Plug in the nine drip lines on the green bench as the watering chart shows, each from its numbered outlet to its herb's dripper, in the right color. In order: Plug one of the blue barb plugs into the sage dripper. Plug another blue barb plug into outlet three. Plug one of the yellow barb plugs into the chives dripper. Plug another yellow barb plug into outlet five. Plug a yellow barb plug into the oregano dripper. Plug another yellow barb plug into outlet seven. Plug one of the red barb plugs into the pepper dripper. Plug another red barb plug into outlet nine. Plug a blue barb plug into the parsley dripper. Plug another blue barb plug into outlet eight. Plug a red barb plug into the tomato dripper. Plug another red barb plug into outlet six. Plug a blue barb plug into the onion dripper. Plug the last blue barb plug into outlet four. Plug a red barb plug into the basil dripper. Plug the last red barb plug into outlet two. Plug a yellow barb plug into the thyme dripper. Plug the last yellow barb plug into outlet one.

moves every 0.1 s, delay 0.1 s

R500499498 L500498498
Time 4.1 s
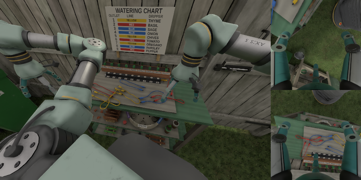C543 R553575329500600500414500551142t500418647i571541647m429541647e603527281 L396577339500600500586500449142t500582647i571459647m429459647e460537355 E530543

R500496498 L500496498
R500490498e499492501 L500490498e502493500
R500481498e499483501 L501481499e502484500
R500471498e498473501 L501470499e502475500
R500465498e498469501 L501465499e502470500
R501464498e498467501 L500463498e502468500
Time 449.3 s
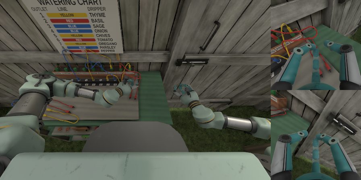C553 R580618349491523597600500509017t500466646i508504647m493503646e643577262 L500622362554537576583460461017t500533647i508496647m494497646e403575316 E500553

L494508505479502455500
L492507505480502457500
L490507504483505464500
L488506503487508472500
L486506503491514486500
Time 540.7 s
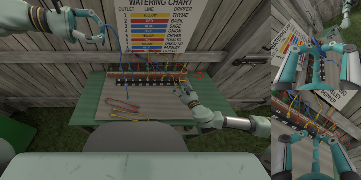C553 R580618349491523597600500509017t500466647i508503647m493503646e643576264 L478533342594529521521503402007t500525631i505501632m495501632e372536286 E500553

hold
hold
hold
hold
hold
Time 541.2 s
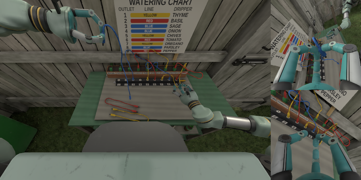C553 R580618349491523597600500509017t500466647i508503647m493503646e643576264 L478533342594529521521503402007t500525631i505501632m495501632e372536286 E500553

hold
hold
hold
hold
hold
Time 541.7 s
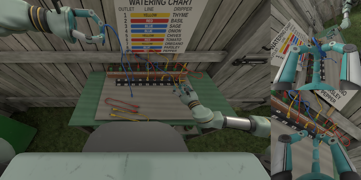C553 R580618349491523597600500509017t500466647i508503647m493503646e643576264 L478533342594529521521503402007t500525631i505501632m495501632e372536286 E500553

hold
hold
hold
hold
hold
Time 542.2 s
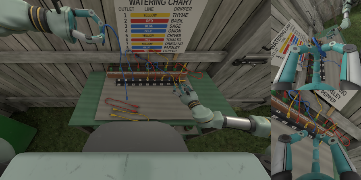C553 R580618349491523597600500509017t500466647i508503647m493503646e643576264 L478533342594529521521503402007t500525631i505501632m495501632e372536286 E500553

hold
hold
hold
hold
hold
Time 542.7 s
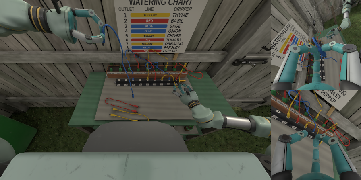C553 R580618349491523597600500509017t500466647i508503647m493503646e643576264 L478533342594529521521503402007t500525631i505501632m495501632e372536286 E500553

hold
hold
hold
hold
hold
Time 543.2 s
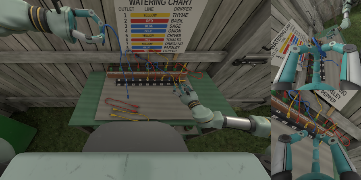C553 R580618349491523597600500509017t500466647i508503647m493503646e643576264 L478533342594529521521503402007t500525631i505501632m495501632e372536286 E500553

hold
hold
hold
hold
hold
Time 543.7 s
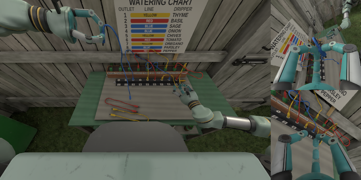C553 R580618349491523597600500509017t500466647i508503647m493503646e643576264 L478533342594529521521503402007t500525631i505501632m495501632e372536286 E500553

hold
hold
hold
hold
hold
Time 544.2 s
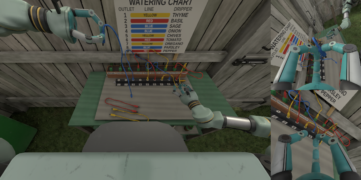C553 R580618349491523597600500509017t500466647i508503647m493503646e643576264 L478533342594529521521503402007t500525631i505501632m495501632e372536286 E500553

hold
hold
hold
hold
hold
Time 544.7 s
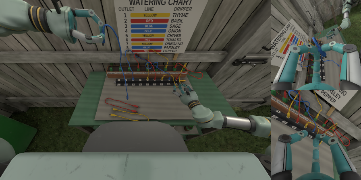C553 R580618349491523597600500509017t500466647i508503647m493503646e643576264 L478533342594529521521503402007t500525631i505501632m495501632e372536286 E500553

hold
hold
hold
hold
hold
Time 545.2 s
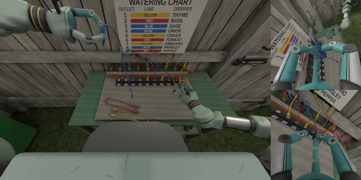C553 R580618349491523597600500509017t500466647i508503647m493503646e643576264 L478533342594529521521503402007t500525631i505501632m495501632e372536286 E500553

hold
hold
hold
hold
hold
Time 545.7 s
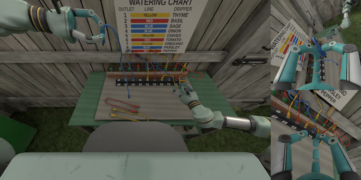C553 R580618349491523597600500509017t500466647i508503647m493503646e643576264 L478533342594529521521503402007t500525631i505501632m495501632e372536286 E500553

hold
hold
hold
hold
hold
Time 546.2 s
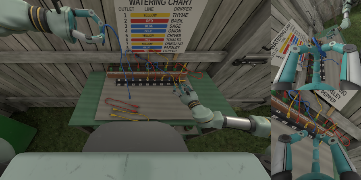C553 R580618349491523597600500509017t500466647i508503647m493503646e643576264 L478533342594529521521503402007t500525631i505501632m495501632e372536286 E500553

hold
hold
hold
hold
hold
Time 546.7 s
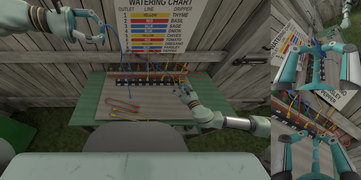C553 R580618349491523597600500509017t500466647i508503647m493503646e643576264 L478533342594529521521503402007t500525631i505501632m495501632e372536286 E500553

hold
hold
R487498494500496500500
R474499489500492500500
R456501482500487500500
R443504477499484500500
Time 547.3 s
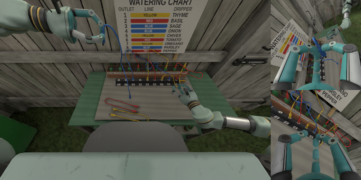C553 R577618348488523597599500512017t500466647i508503647m493503646e642576264 L478533342594529521521503402007t500525631i505501632m495501632e371536286 E500553

R435506475499482501500
R431508474499480501500
R429509475499479501500
R429510476499479500500
R428510477500479500500e473526531
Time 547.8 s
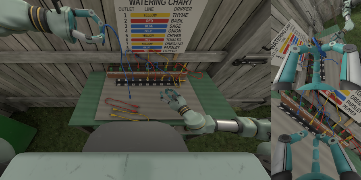C553 R553620340467524591594501534017t500466647i508503647m493503646e637585270 L478533342594529521521503402007t500525631i505501632m495501632e372536286 E500553

R428510479501479499500
R427510481503478498500e465521540
R427510484504479497500e460514549
R432509488505483498500e455508554
R440508494504487498500e453504553
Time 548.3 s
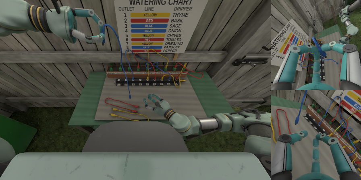C553 R525625333443523579581499558017t500466647i508503647m493503646e626594283 L478533342594529521521503402007t500525631i505501632m495501632e372535286 E500553

R456509501e461502541
R471509507e472501528
R485509509
R493506508 L501498498
R497504504
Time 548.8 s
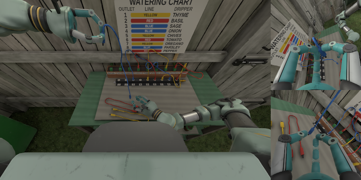C553 R508628333435521573574495567017t500466647i508503647m493503646e613596297 L478533342594529521521503402007t500525631i505501632m495501632e372535285 E500553

hold
hold
hold
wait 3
R502499499
hold
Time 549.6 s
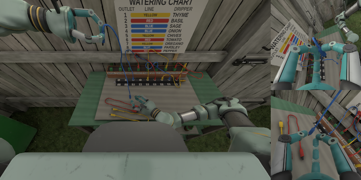C553 R507630334435522573574495567017t500466647i508503647m493503646e611596298 L478533342594529521521503402007t500525631i505501632m495501632e372536286 E500553

hold
hold
hold
R493500508493501499500e491491514
R486502516486501498500e482479529
R482503520486501498500e477478532
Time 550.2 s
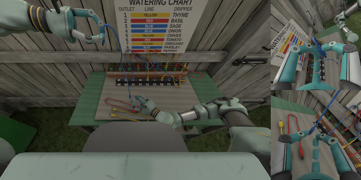C553 R506630335435524573574497567017t500466647i508503647m493503646e611596299 L478533342594529521521503402007t500525631i505501632m495501632e372536286 E500553

R483505519
R487505514
R490503510
R494502506
hold
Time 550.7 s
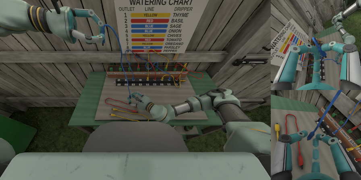C553 R501633341436532570575503566017t500466647i508503647m493503646e604591307 L478533342594529521521503402007t500525631i505501632m495501632e372536285 E500553

hold
R500499500
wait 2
R500498498t500504500i496499499m503499500
R499498498t500505500
Rt500505500m503499500
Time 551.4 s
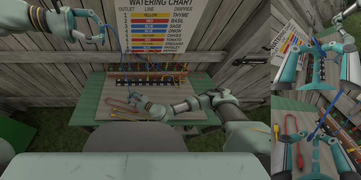C553 R500633342436532570575503566016t500468647i507503647m494503646e603591308 L478533342594529521521503402007t500525631i505501632m495501632e372536285 E500553

R499499498t500505500m503499500
Rt500505500
Rt500505500
Rt500505500
Rt500501500
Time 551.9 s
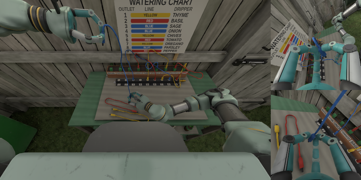C553 R499633342436532570575503567010t500475647i507503648m494503648e603591308 L478533342594529521521503402007t500525631i505501632m495501632e372536285 E500553

Rt500514494i480489486m520489486
Rt500527485i466481469m534481468
Rt500535477i459477453m541477452
Rm540478453
Rt500533479
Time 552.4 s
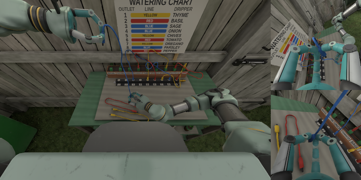C553 R499633342436532570575503567005t500478645i505501646m496502646e603591308 L478533342594529521521503402007t500525631i505501632m495501632e372536285 E500553

hold
hold
R504488505500503502500 L501511502497499500500
R507478512500507504500 L501524506494498499500e501506503
R514471527500515504500 L501541513493496496500
R519472541500521504500 L500552519494493493500
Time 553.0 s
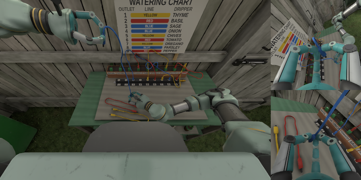C553 R500631343437532571576504565005t500479645i505502646m496502646e603591308 L478536343593529521521501402007t500525631i505501632m495501632e372536286 E500553

R524477553500526502500 L500559525496489490500
R526485559500528501500 L499562530499485488500
R527493562501530499500 L499561534502481487500
R526499562501531497500 L499559537505477488500
R525507562501532496500 L500554539507474490500t500491496i480507481m520508481
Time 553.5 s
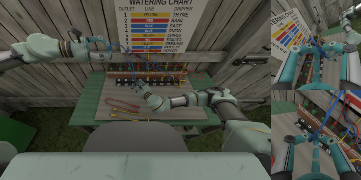C553 R509623363462530587592506538005t500479645i505502646m496502646e600591310 L478557353593519532534493406008t500525631i505501632m495501632e371549287 E500553

R522514560501531494500 L501549541509472492500t500489495i478509478m522509479
R518521554501526494500 L501543543509471494500t500487493i476510475m524510475e518520525
R514526544501519495500 L501538544510470497500i475510473m525511474e524519531
R510526532 L500534547509469500500t500487493
R508523522500506499500 L500529548508469502500
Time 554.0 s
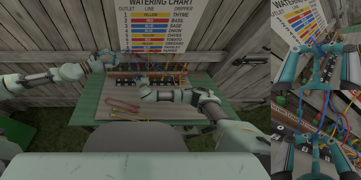C553 R518628385498530595600500502005t500479645i505502646m496502646e586597313 L478575370577504563564496423007t500524631i505501632m495501632e376560293 E500553

R506517513 L501522545506474503500
R504512507500501500500 L501514540504481503500
R502506503 L501506527
hold
L500499505
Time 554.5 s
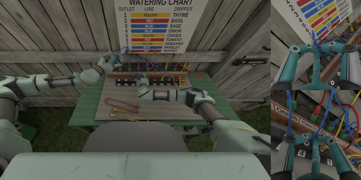C553 R520636392503530595600499497005t500479645i505502646m496502646e582598313 L477584387554499584584503446007t500524631i505501632m495501632e386565304 E500553

hold
hold
R501499499
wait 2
L502498499
hold
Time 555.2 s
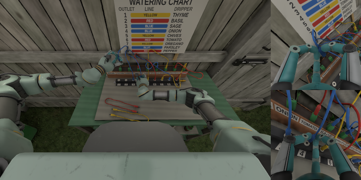C553 R520636392503530595600499497005t500479645i505502646m496502646e582598313 L477585389553499585585503447007t500524631i505501632m495501632e387565305 E500553

hold
L502498499
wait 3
R499502499
R498505498501501501500
R498508499
R500508500
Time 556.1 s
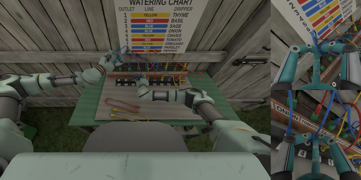C553 R519637392503530595600499497005t500479645i505502646m496502646e581599313 L477584389553499585585503447007t500524631i505501632m495501632e387565305 E500553

R501507501500500500500
R501505500 Lt500491495i478508478m521509479
Lt500493497i480507482m519508483
R501502499
hold
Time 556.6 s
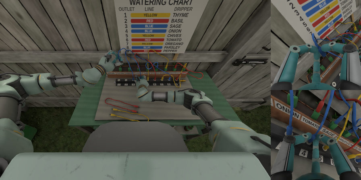C553 R519640392503529596600499497005t500479645i505502646m496502646e580600313 L477584389553499585585503447007t500524631i505501632m495501632e387565305 E500553

hold
R501503499
R501505499
hold
hold
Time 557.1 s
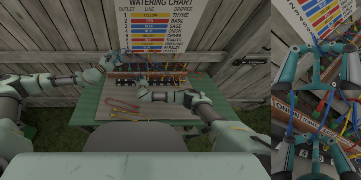C553 R519640393503529596600499497005t500479645i506501646m496502646e580600313 L477584389553499585585503447007t500525631i505501632m495501632e387565305 E500553

hold
R502504498
hold
R501502497
R501503498
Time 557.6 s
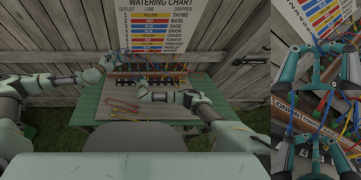C553 R519641392503529596600499497005t500479645i506501646m496502646e580601313 L477584389553499585585503447007t500525631i505501632m495501632e387565305 E500553

hold
hold
R502503498
R502504498
hold
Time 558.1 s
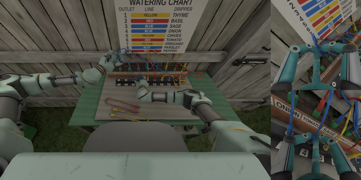C553 R519641392503529596600499497005t500479645i506501646m497502646e580601313 L477584389553499585585503447007t500525631i505501632m495501632e387565305 E500553

hold
hold
R501501499
R501500499
R501499499
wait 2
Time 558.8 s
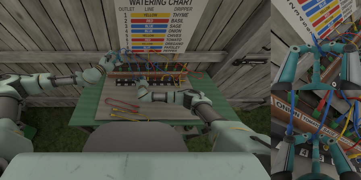C553 R519641392503529596600499497005t500479645i506501646m496502646e580601313 L477584389553499585585503447007t500525631i505501632m495501632e387565305 E500553

hold
Rt500498498i489495493m512493491
Rt500480499i501503500m498501499
Rt500482498i501503500
Rt500480498
Rt500497501
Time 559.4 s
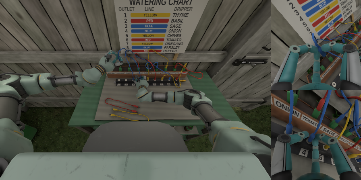C553 R519641392503530595600499497017t500464644i508502647m494502646e580601313 L477584389553499585585503447007t500525631i505501632m495501632e387565305 E500553

Rt500505503
R501498498t500509504
Rt500506502
hold
hold
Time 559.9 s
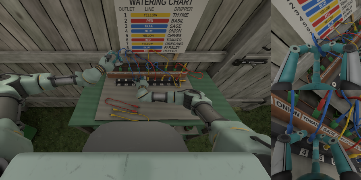C553 R519641392503530595600499497018t500465647i508504647m493503646e580601313 L477584389553499585585503447007t500525631i505501632m495501632e387565305 E500553

hold
R502497499496502501500
R503496499490504502500
R503494500480507503500
R502493500471510505500
R500492500464513507500
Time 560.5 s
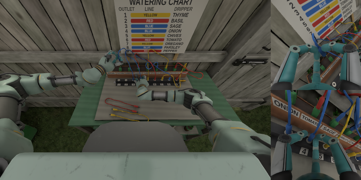C553 R520641392506537593600500493017t500466647i508504647m493503646e580599313 L477584389553499585585503447007t500525631i505501632m495501632e387565305 E500553

R499493500461514508500
R498493500460514508500
R497494500461513508500
R496494500466511507500
R496495499473509506500
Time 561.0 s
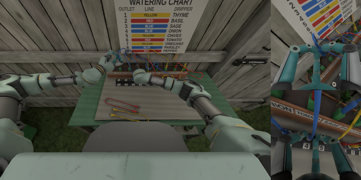C553 R520640392515576563597502475017t500466647i508504647m493503646e573590320 L477584389553499585585503447007t500525631i505501632m495501632e387565305 E500553

R497496499483506504500
R498498498491503502500
hold
hold
hold
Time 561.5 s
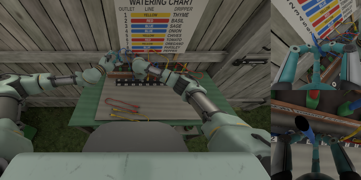C553 R519640392515590541594500467017t500466647i508504647m493503646e566585323 L477584389553499585585503447007t500525631i505501632m495501632e387565305 E500553

R501498499
Rt500504500i496498500m502499501
Rt500505500m503499501
R500498499t500505500
Rt500505500
Rt500505500
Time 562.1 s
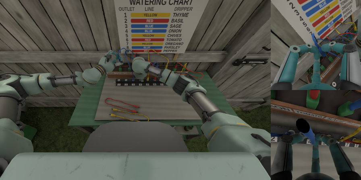C553 R519639392515590541594500467013t500471647i507503648m494503648e566585323 L477584389553499585585503447007t500525631i505501632m495501632e387565305 E500553

Rt500505500
Rt500505500
Rt500505500
R501499498t500506498i488494493m511495494
Rt500518491i474486479m525486480
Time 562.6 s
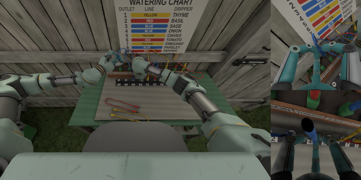C553 R519639392515590541594500467009t500477647i507503648m494503648e566585323 L477584389553499585585503447007t500525631i505501632m495501632e387565305 E500553

Rt500528483i463479463m536480464
Rt500530481i461479459m538479459
Rt500524486i466482468m533482468
Rt500523487i467482470m532482470
Rt500522488
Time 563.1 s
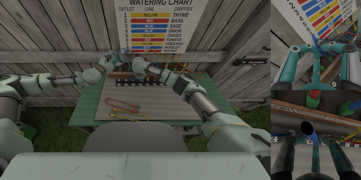C553 R519640392515590541594500467005t500480645i505502647m495502647e566585323 L477584389553499585585503447007t500525631i505501632m495501632e387565305 E500553

hold
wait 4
R500497498
hold
hold
hold
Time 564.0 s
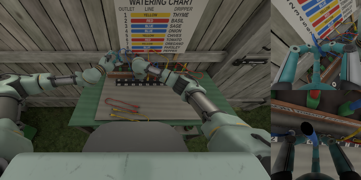C553 R519640391515590541594500467005t500480645i505502647m495502647e566585323 L477584389553499585585503447007t500525631i505501632m495501632e387565305 E500553

R501499499
R502501498
R502504498
R502507498
R502510499t500524487i466481467m534481468
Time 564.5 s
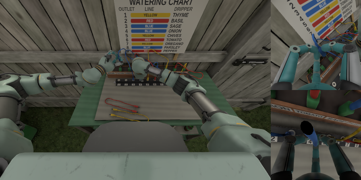C553 R519640392515590542594500467005t500480645i505502647m495503647e566585324 L477584389553499585585503447007t500525631i505501632m495501632e387565305 E500553

R502513499t500527484i463479461m536479462
R501514498t500530481i460478456m539478457
R501514497t500531480i459478453m539477454
R501514498t500531480m539477454
R501513499
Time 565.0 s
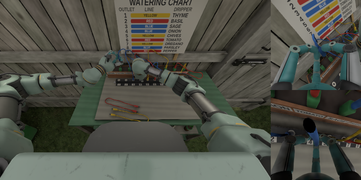C553 R519641393514589543594500467004t500481644i506502647m496503646e566586324 L477584389553499585585503447007t500525631i505501632m495501632e387566306 E500553

hold
R502512499
hold
R503508497
hold
R502506497
R502503497
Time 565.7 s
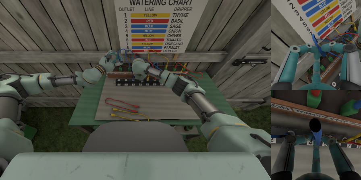C553 R519642393514589542595500467004t500481644i506502647m497504646e565586324 L477584389553499585585503447007t500525631i505501632m495501632e388565306 E500553

R502499497
hold
hold
hold
hold
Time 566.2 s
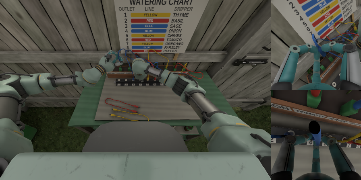C553 R519642392514590541595500467004t500481644i506502647m497503646e566586323 L477585389553499585585503447007t500525631i505501632m495501632e387565305 E500553

R502496497
R502494497
R501493498
hold
hold
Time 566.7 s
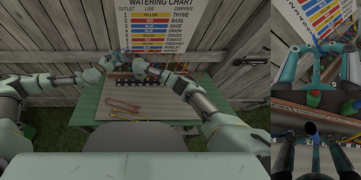C553 R519641391515590541594500467004t500481644i505502647m496503646e566586323 L477585388553499585585503447007t500525631i505501632m495501632e387565304 E500553

Rt500529482i460478456m538477458
Rm538477457
R501494498t500531480i459477453m539477454
Rt500514492i470484473m528483474
Rt500481500i502502500m499500499
